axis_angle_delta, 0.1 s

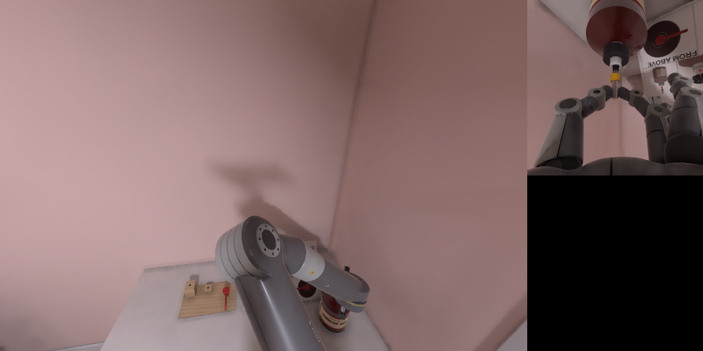R 549 -175 258, 62 -27 -74, 41 91 1, 5, tips 0 -15 175, 30 96 176, 0 13 177, -30 98 175. Base. Camera 33 157 979, 92 0 -39, 0 -100 0

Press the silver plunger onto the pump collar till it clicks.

position: 0.0 0.0 -0.5; gripper: 0.0; thumb: 0.0 2.0 -1.0; index: 0.0 0.0 0.0; middle: 0.0 -3.0 -1.7; ring: 0.0 0.0 0.0
